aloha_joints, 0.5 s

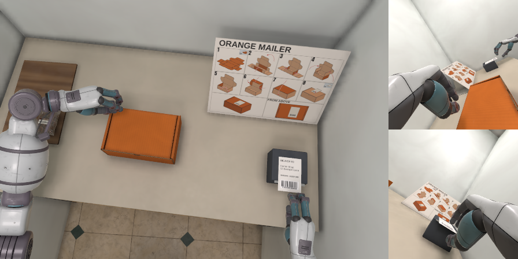R joints 5 24 27 121 50 -28 -18, 618 -486 970, 76 -1 -65, 65 0 76, 31, tips 21 33 153, 30 84 155, 6 84 155. L joints 62 18 -10 79 82 -75 -52, 852 114 1045, 21 -52 -83, -34 75 -56, 4, tips 22 -40 154, 29 -64 155, 6 -65 154. Torso joints 497. Base. Camera 533 -183 1895, 31 4 -95, 12 -99 0
[1.084, 0.323, -0.174, 1.379, 1.429, -1.304, -0.905, 0.03, 0.022, -0.040, 0.154, 0.029, -0.064, 0.155, 0.006, -0.065, 0.154, 0.080, 0.417, 0.470, 2.111, 0.872, -0.484, -0.312, 0.26, 0.021, 0.033, 0.153, 0.030, 0.084, 0.155, 0.006, 0.084, 0.155, 0.497, 0.000, 0.000, 0.000]

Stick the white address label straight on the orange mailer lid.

[1.084, 0.323, -0.173, 1.380, 1.429, -1.304, -0.904, 0.00, 0.021, -0.051, 0.153, 0.029, -0.062, 0.154, 0.006, -0.064, 0.154, 0.163, 0.423, 0.420, 2.041, 0.838, -0.484, -0.309, 0.26, 0.022, 0.033, 0.154, 0.030, 0.084, 0.155, 0.006, 0.084, 0.155, 0.497, 0.000, 0.000, 0.000]
